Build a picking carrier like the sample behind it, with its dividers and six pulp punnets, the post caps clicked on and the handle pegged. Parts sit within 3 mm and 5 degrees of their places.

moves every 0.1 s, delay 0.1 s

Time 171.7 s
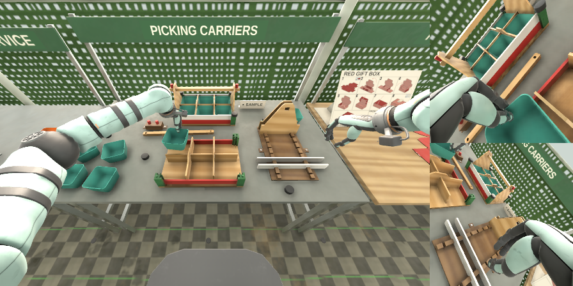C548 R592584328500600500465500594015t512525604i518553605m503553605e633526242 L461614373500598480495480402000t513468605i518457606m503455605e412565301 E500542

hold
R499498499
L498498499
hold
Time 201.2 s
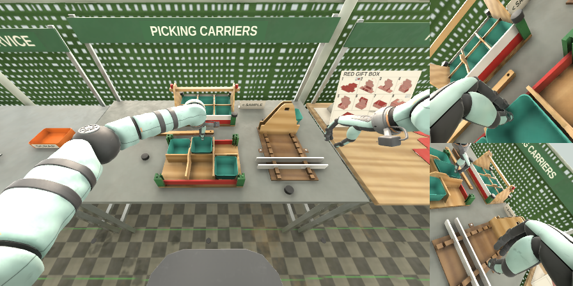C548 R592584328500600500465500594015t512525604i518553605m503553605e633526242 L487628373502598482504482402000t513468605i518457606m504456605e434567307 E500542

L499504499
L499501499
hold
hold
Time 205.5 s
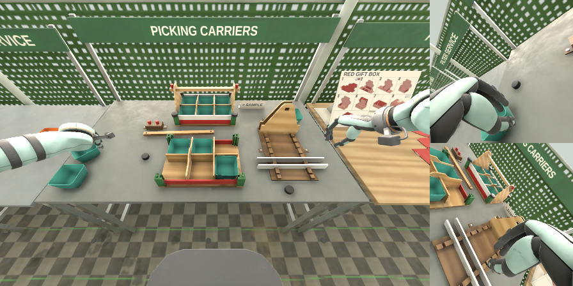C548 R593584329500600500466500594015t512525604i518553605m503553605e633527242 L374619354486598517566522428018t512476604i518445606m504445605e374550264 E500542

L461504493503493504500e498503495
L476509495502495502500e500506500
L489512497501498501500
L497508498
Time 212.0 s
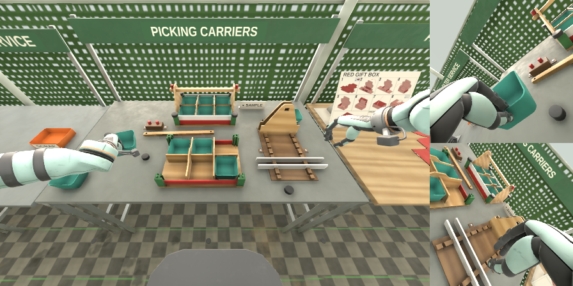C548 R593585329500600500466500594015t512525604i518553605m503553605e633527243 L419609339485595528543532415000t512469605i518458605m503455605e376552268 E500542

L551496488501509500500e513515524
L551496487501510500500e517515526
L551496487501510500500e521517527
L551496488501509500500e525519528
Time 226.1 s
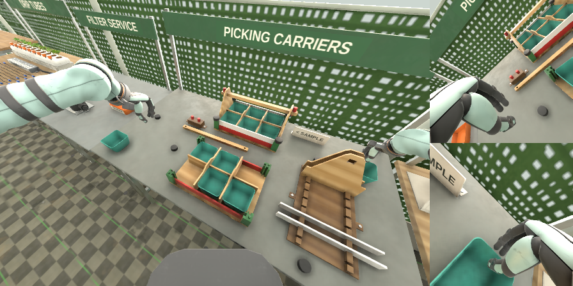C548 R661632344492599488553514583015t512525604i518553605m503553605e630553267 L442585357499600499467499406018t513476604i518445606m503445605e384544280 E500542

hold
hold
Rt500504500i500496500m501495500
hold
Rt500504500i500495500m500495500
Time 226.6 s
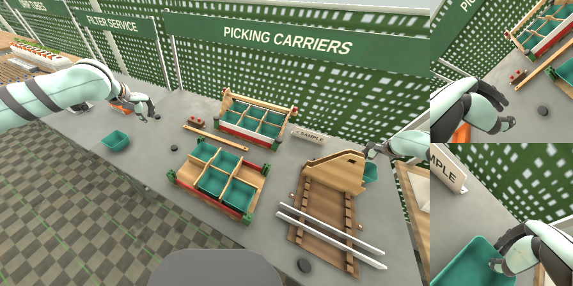C548 R661633344492599488553514583010t512528604i518551605m504550605e630553267 L442585357499600499467499406018t513476604i518445606m503445605e384544280 E500542

Rt500504500i500495500m500495500
Rt500504500i500495500m500495500
R499498499t500504500i500495500m500495500
Rt500504500i500495500m500496500
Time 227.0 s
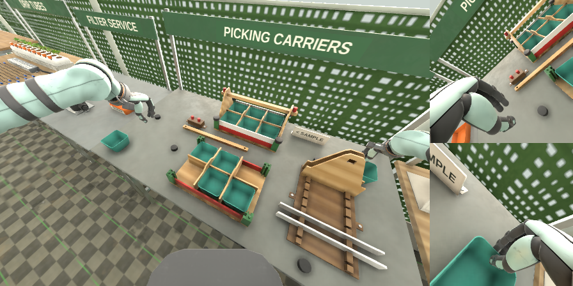C548 R661633345492599488553514583001t512531605i518545606m503544606e630553268 L442585357499600499467499406018t513476604i518445606m503445605e384544280 E500542

Rt500502499i499498499m500499499
Rt501505498i499497498
R499499499i499497498
Rt501509498i500497499m500496499
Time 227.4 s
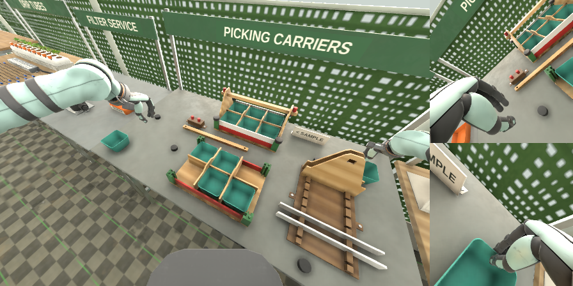C548 R661633345492599488553514583000t512531604i517542605m503545605e630553268 L442585357499600499467499406018t513476604i518445606m503445605e384544280 E500542

Rt501508498i500499499
hold
hold
Rt502508498
Rt502506499
hold
Rm500498499
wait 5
R499491499
R499483499
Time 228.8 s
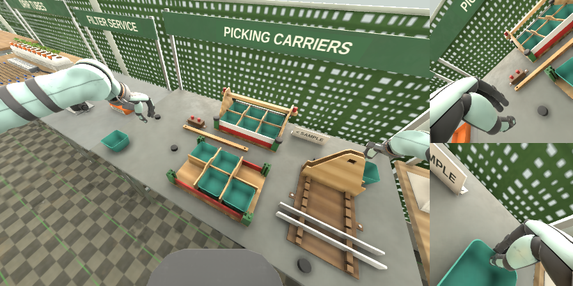C548 R661632345492599488553514583000t512531605i517542605m503544606e630552267 L442585357499600499467499406018t513476604i518445606m503445605e384544280 E500542

R499476499
R499470499
R498460499
R498451498
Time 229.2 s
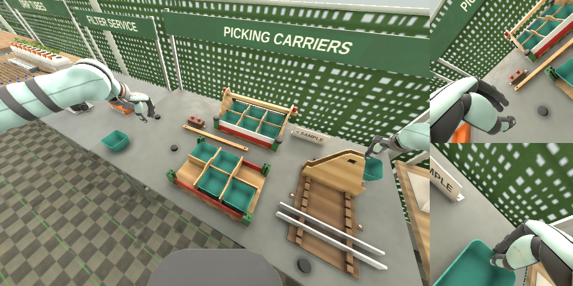C548 R661621345492599488553514584000t512530605i517542605m503543606e631546264 L442585357499600499467499406018t513476604i518445606m503445605e384544280 E500542

R495447498
R490447499
R483449498
R475452498
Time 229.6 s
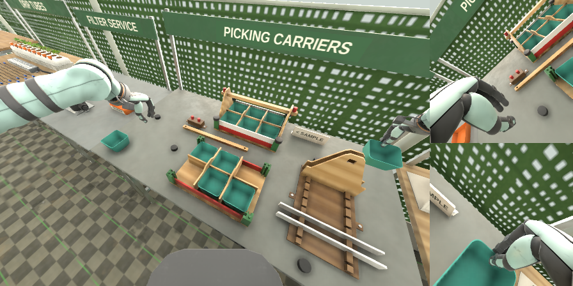C548 R658599345493599488553514584000t512530605i517542605m503543606e632536258 L442585357499600499467499406018t513476604i518445606m503445605e384544280 E500542

R467459498
R459466497499500501500
R453476497
R449485497499499501500e498493501
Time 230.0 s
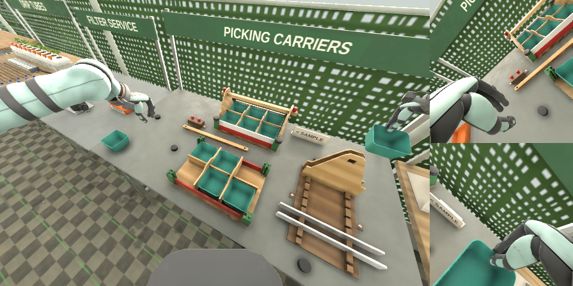C548 R643582344492599488553514583000t512530605i517542605m503543606e632531254 L442585357499600499467499406018t513476604i518445606m503445605e384544281 E500542

R447493497e497494505
R446499497
R446503497499499501500
R446506497
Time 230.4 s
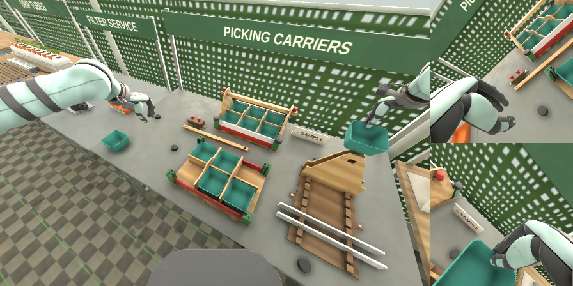C548 R620580342493599487553515584000t512530605i517542605m503543606e631529257 L442585357500600499467499406018t513476604i518445606m503445605e384544281 E500542

R447507497499500501500
R447506497499500501500
R447506497499499501500
R447506496499499501500
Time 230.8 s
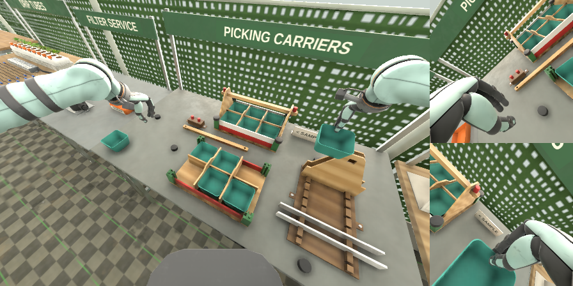C548 R596583341492599486552516584000t512530605i517542605m503543606e628530266 L442585357499600499467499406018t513476604i518445606m503445605e384544280 E500542

R447506496499499501500
R448506497e481500532
R448506497499500501500e477497533
R448506496499500501500
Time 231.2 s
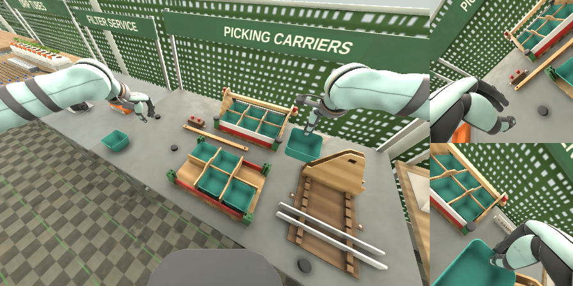C548 R573587340492599485551517584000t513531605i517542605m503543606e619530280 L442585357499600499467499406018t513476604i518445606m503445605e384543280 E500542

R449508496499499501500
R451512497
R457522497
R466533497500500501500
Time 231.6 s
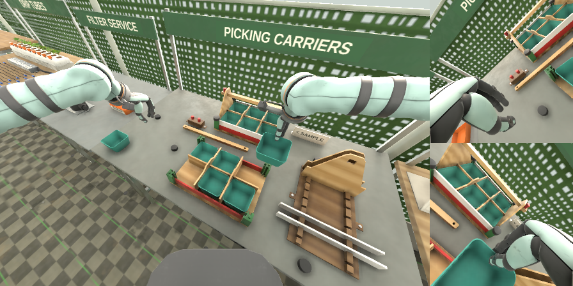C548 R550593339491598484550519584000t513531605i517542606m503543606e607532294 L442585357500600499467499406018t513476604i518445606m503445605e384544280 E500542

R479539498
R491539499
R498531498
R501520498
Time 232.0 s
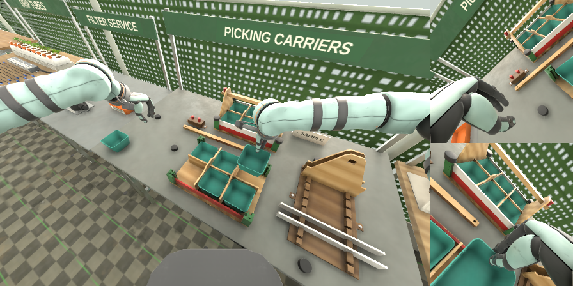C548 R542610338491598483550519584000t513531605i517542606m503543606e601541299 L442585357500600499467499406018t513476604i518445606m503445605e384544280 E500542

R501509499
hold
hold
hold
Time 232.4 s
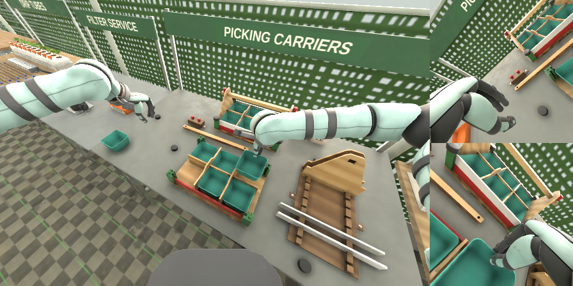C548 R542614338490598483550519584000t513531605i517543606m503543606e601543299 L442585357500600499467499406018t513476604i518445606m503445605e384544280 E500542

hold
hold
R502499499
hold
hold
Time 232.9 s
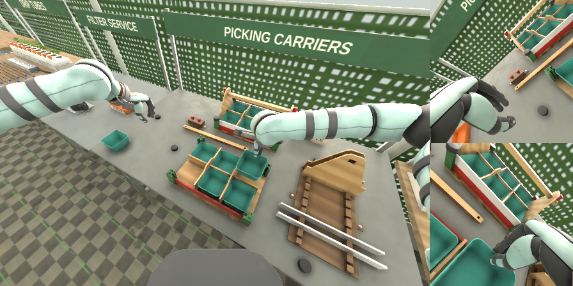C548 R542614338490598483550519584000t513531605i517543606m503543606e601543299 L442585357500600499467499406018t513476604i518445606m503445605e384544280 E500542

hold
R501506499497499502500
R501514499494499503500
R501520499495499503500
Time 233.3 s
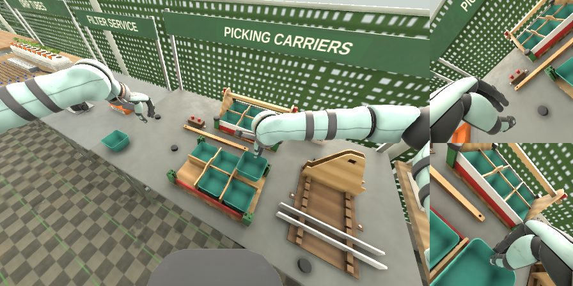C548 R542617338488597479549524584000t513531605i517543606m503543606e602546299 L442585357500600499467499406018t513476604i518445606m503445605e384544280 E500542

R501523499496499503500
R501523499
R501520499
R500513499
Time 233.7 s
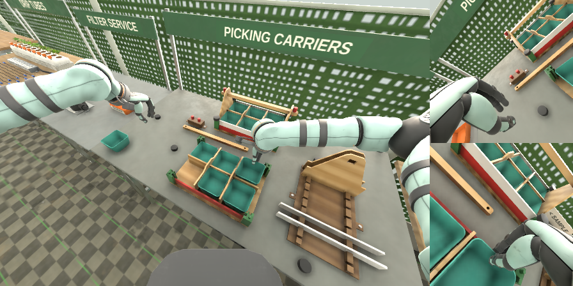C548 R543628338486596475548529583000t513531605i517543606m503543606e601553299 L442585357500600499467499406018t513476604i518445606m503445605e384544280 E500542

R500507499
hold
hold
hold
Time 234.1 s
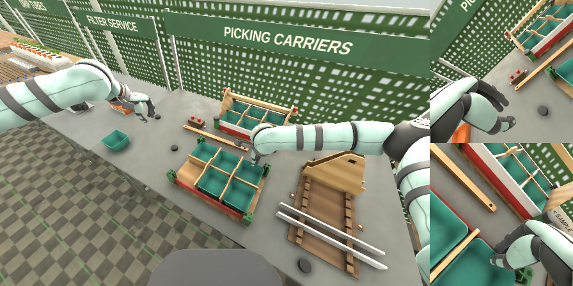C548 R542630338486596475548529583000t513531605i517543606m503543606e601554299 L442585357500600499467499406018t513476604i518445606m503445605e384544280 E500542

Rt501503500i500499500m500499500
Rt499500500i500501500m500499500
Rt500499500m500501500
Rt500498499i500501500m500502499
Rt500498500i500502501m500503500
Rt500497500i500503501m500504500
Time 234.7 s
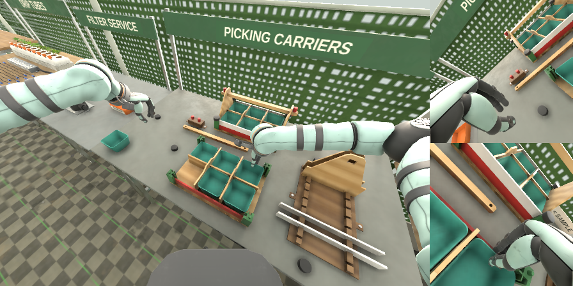C548 R542630338486596475548529583003t512529605i517544606m503545605e601554299 L442585357500600499467499406018t513476604i518445606m503445605e384544280 E500542

Rt500493500i500510500m500508500
Rt501494499i500510499m500509500
Rt501497499i500508499
Rt500500499
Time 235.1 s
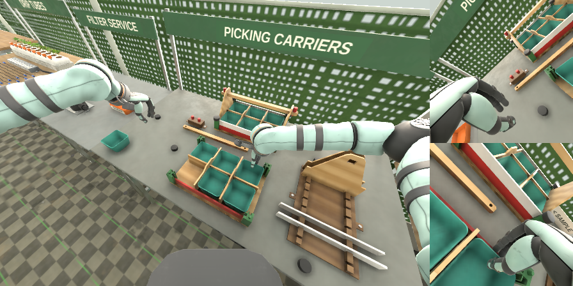C548 R542630338486596475548529583017t513523605i517553606m503553605e601554299 L442585357500600499467499406018t513476604i518445606m503445605e384544280 E500542

Ri500501500m501501500
hold
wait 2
R500491499
R501482499
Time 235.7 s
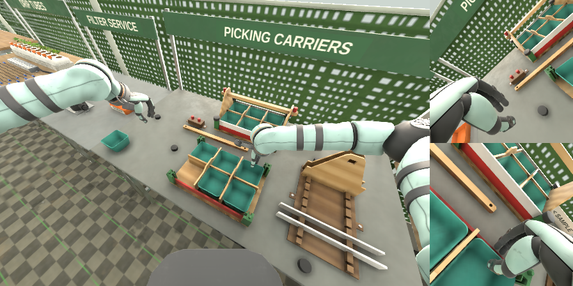C548 R542630338486596475548529583019t513524604i517555606m504555606e601553299 L442585357500600499467499406018t513476604i518445606m503445605e384544280 E500542

R503472498500498500500
R506466497501496499500
R516467495503492498500
R527471493504487498500
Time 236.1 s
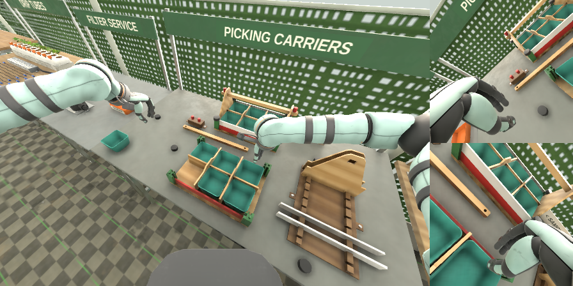C548 R546616337489597477542526587019t512524604i517555606m504555606e606545296 L442585357500600499467499406018t513476604i518445606m503445605e385544280 E500542

R532474492504484498500
R534476492505483498500
R534476492505483499500
R533476491505482499500
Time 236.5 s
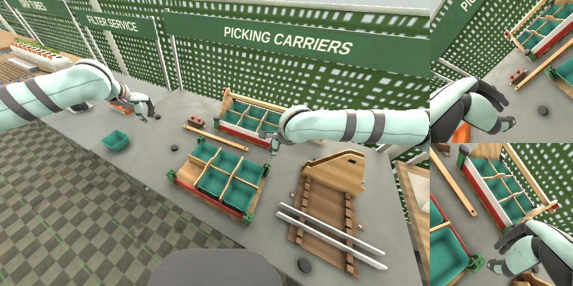C548 R559606335496598482522519596019t512524604i517555606m504555606e620539281 L442585357500600499467499406018t513476604i518445606m503445605e384544280 E500542

R533476491506482499500
R533476491505483499500
R534476492505483500500
R534476492505483501500
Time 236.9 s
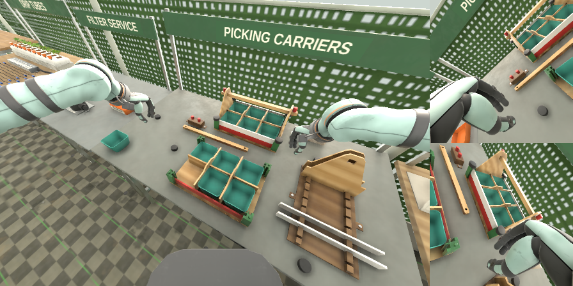C548 R574596332501599490495510599019t512524604i517555606m504555606e631533261 L442585357500600499467499406018t513476604i518445606m503445605e384544280 E500542

R534476491505483500500
R532478491505483500500
R525482494505487501500
R517486496503491501500
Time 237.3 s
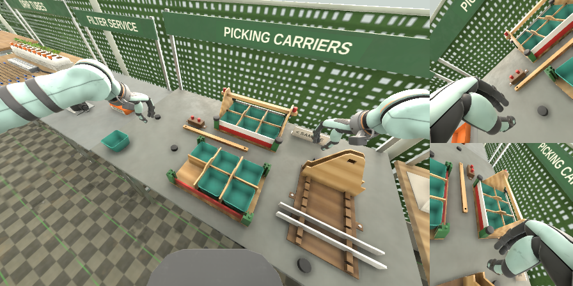C548 R588587329501600498471502596019t512524604i517555606m504555606e633527244 L442585357500600499467499406018t513476604i518445606m503445605e384544281 E500542

R509493498501495500500
R503497499
hold
hold
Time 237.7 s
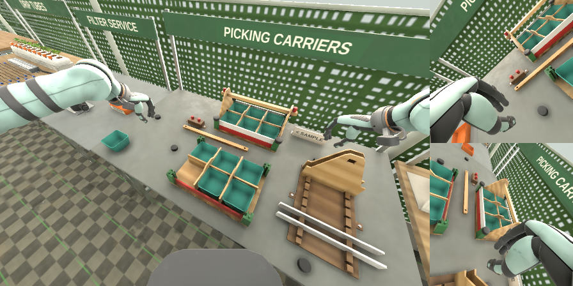C548 R592584329500600500465500594019t512524604i517555606m504555606e633527242 L442585357500600499467499406018t513476604i518445606m503445605e384544281 E500542

hold
hold
R498499498
hold
R499499499
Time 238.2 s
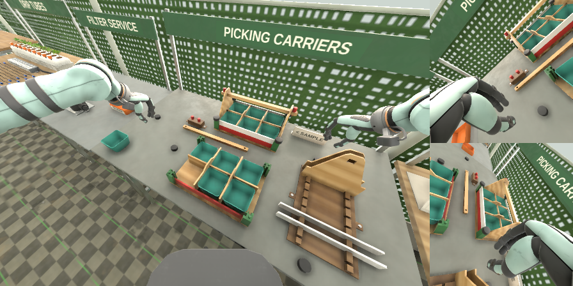C548 R592584328500600500465500594019t512524604i517555606m504555606e633527242 L442585357500600499467499406018t513476604i518445606m503445605e384544281 E500542

hold
hold
B498503498
B491510493
B481521485
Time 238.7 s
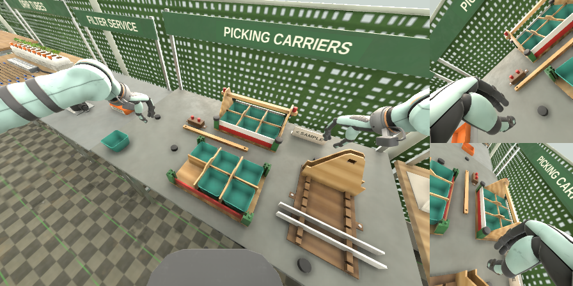C548 R591585328500600500465500594019t512524604i517555606m504555606e632526240 L442585357499600499467499406018t513476604i518445606m503445605e383544279 E500542

B472531479
B466539474
B463543471
B463543471
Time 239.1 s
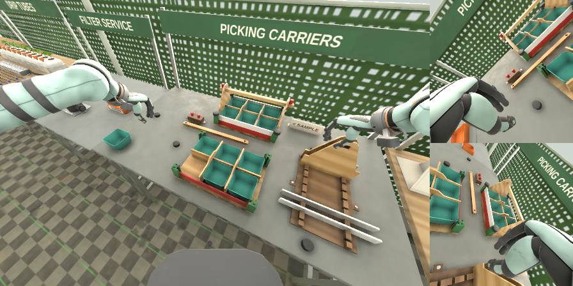C548 R591584328500600500465500594019t512524604i517555606m504555606e630526238 L441584357499600500467500406018t513476604i518445606m503445605e381543279 E500542

B466539473
B471533477
B478524483
B488514491
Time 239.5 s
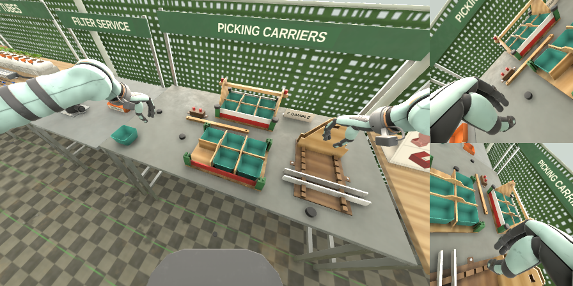C548 R592584329501600500465500594019t512524604i517555606m504555606e634527242 L442585358500600500467500406018t513476604i518445606m503445605e385544282 E500542

hold
hold
hold
hold
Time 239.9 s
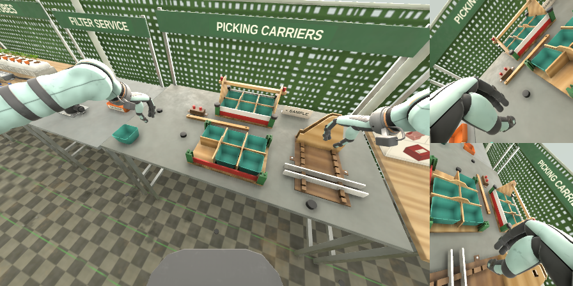C548 R592585329500600500465500594019t512524604i517555606m504555606e633527243 L442585358499600499467499406018t513476604i518445606m503445605e384544281 E500542

hold
hold
R498498498
hold
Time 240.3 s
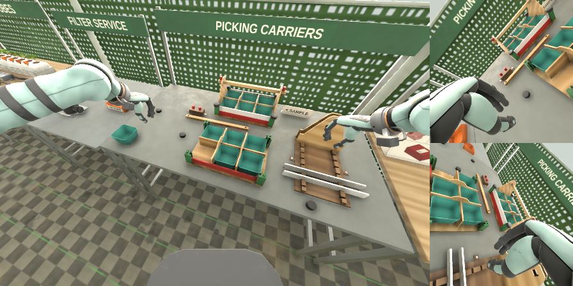C548 R592584328501600500465500594019t512524604i517555606m504555606e634527243 L442585357500600500467500406018t513476604i518445606m503445605e384544281 E500542

hold
hold
L494502500501500500500
L486507502502500499500
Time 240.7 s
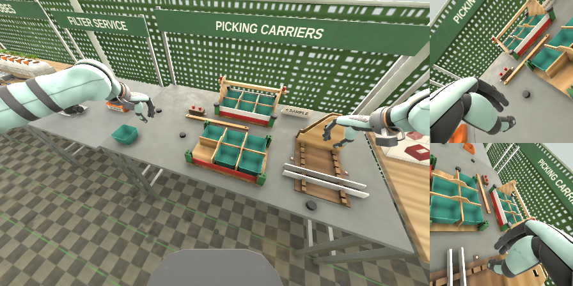C548 R591585328500600500465500594019t512524604i517555606m504555606e633527242 L441585357499600500467499406018t513476604i518445606m503445605e384544280 E500542

L475514506503500498500
L466521509505500498500
L461525511505499498500
L459526511505499498500
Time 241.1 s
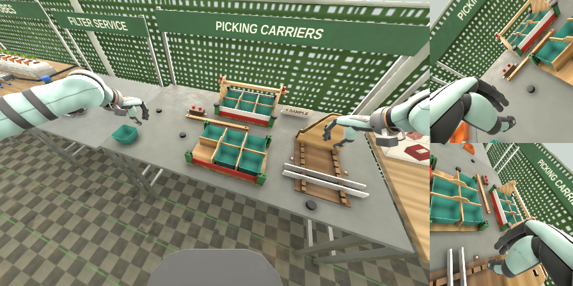C548 R591584328500600500465500594019t512524604i517555606m504555606e633527242 L430593361502600505467505406018t513476604i518445606m503445605e380549275 E500542

L460525511506500498500
L460525511506500499500
L460526511506499499500
L460526511506499498500
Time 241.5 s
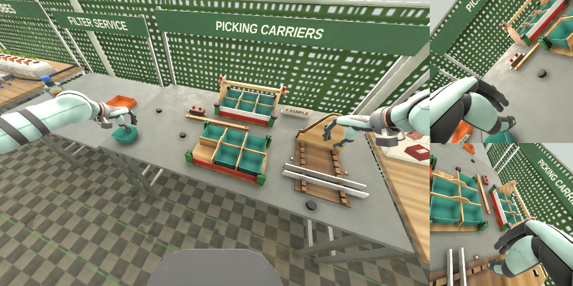C548 R592584328500600500465500594019t512524604i517555606m504555606e633527242 L411605367505599513468514406018t513476604i518445606m503445605e378556271 E500542

L460526511506500498500
L460525511506500499500
L462524511505500499500
L465523510505500499500
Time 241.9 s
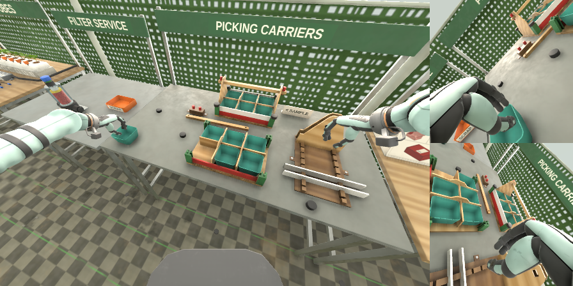C548 R592584328501600500465500594019t512524604i517555606m504555606e633527242 L394617372508597521469523408018t513476604i518445606m503445605e380567271 E500542

L474517507504500499500
L485510504503500500500
L494503502
L499499500
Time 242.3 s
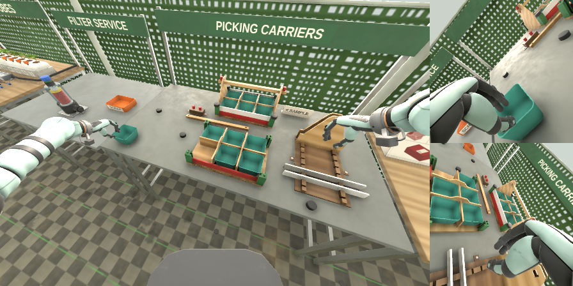C548 R592584328501600500465500594019t512524604i517555606m504555606e634527242 L383624375509596526469528409018t513476604i518445606m503445605e384574274 E500542

hold
hold
hold
hold
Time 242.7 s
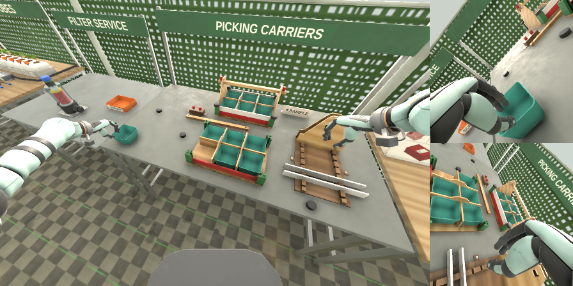C548 R592584328501600500465500594019t512524604i517555606m504555606e633527242 L383624376509596526469528409018t513476604i518445606m503445605e384574274 E500542

L501497499
hold
hold
hold
L500504498
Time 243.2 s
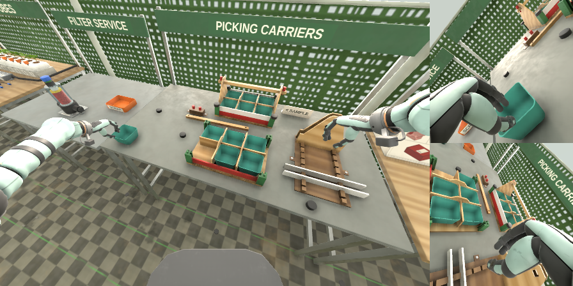C548 R592584328501600500465500594019t512524604i517555606m504555606e633527242 L383624376509596526469528409018t513476604i518445606m503445605e384574274 E500542

L499510498
L499513498
L499513498499499500500
L500511499
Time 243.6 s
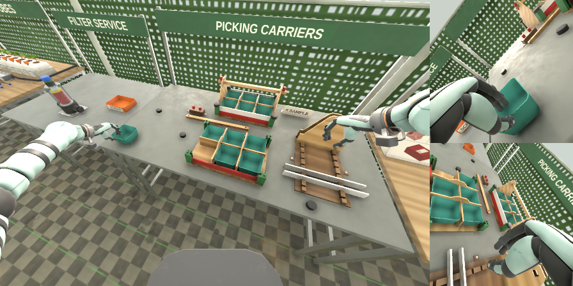C548 R592584328501600500465500594019t512524604i517555606m504555606e633527242 L383630375509596526469527409018t513476604i518445606m503445605e386577275 E500542

L500509499
hold
hold
hold
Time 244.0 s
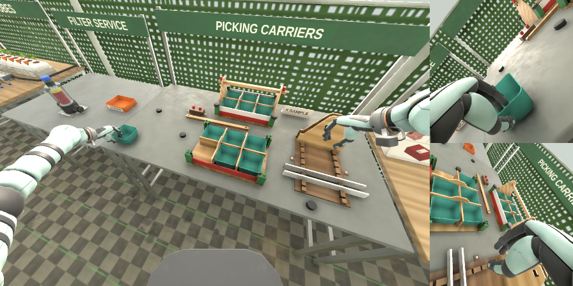C548 R592584328501600500465500594019t512524604i517555606m504555606e633527242 L383633375509596525470527409018t513476604i518445606m503445605e387579275 E500542

hold
Lt500499500i500504500m500502500
L501499499t500496500i500506500m500505500
Li500506500
Lt500496500i500506500m500505500
Lt500496500i500506500m500505500
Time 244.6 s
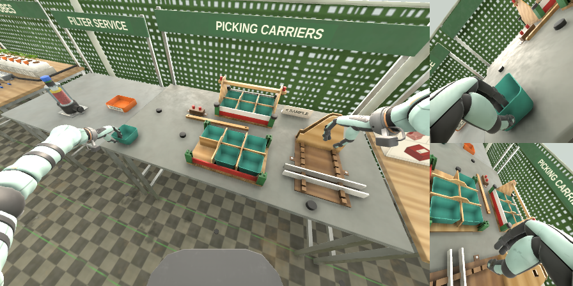C548 R592584328501600500465500594019t512524604i517555606m504555606e633527242 L383633375509596525470527409010t513473604i518451606m503450605e387579275 E500542

Lt500496500i500506500m500505500
Lt500496500i500505499m500505500
Lt500496500m500505500
Lt500499500m500500499
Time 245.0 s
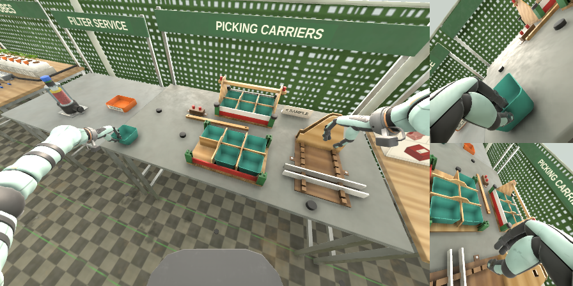C548 R592584328501600500465500594019t512524604i517555606m504555606e633527242 L383633375509596525470527409001t513469605i518456606m503455605e387579275 E500542

Lt500495498i499505499m500500499
L500498499
Lt500494498i499505498m500502499
hold
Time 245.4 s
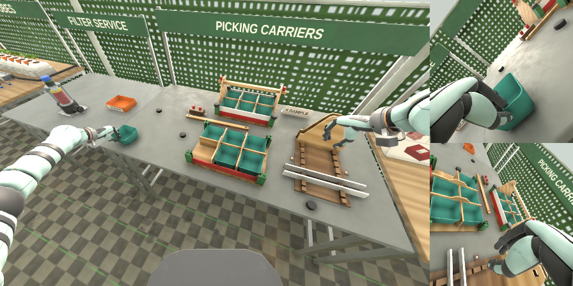C548 R592584328501600500465500594019t512524604i517555606m504555606e633527242 L383633375509596525470527409000t513469604i518457606m503455605e387579275 E500542

hold
Lt502495498i500503499
hold
hold
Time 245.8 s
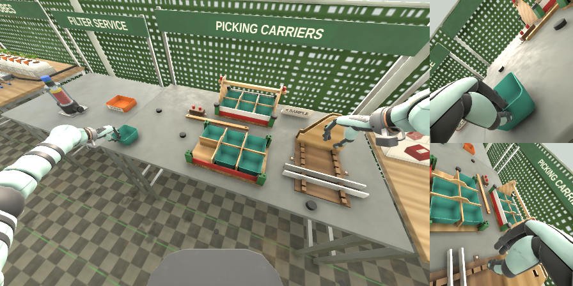C548 R592584328501600500465500594019t512524604i517555606m504555606e633527242 L383633375509596525470527409000t513469604i518457606m503455605e387579275 E500542

Lt501495499
hold
Lt500495499
hold
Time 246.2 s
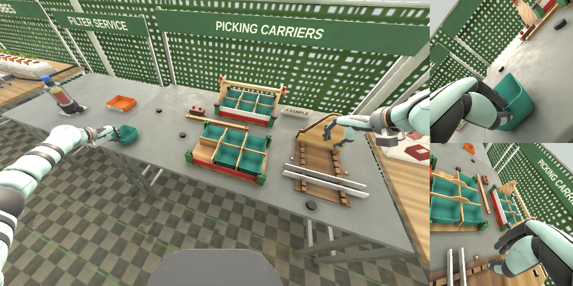C548 R592584328501600500465500594019t512524604i517555606m504555606e633527242 L383633375509596525470527409000t513469604i518457606m503455605e387579275 E500542

hold
hold
L500491499
L500482499
L500476498
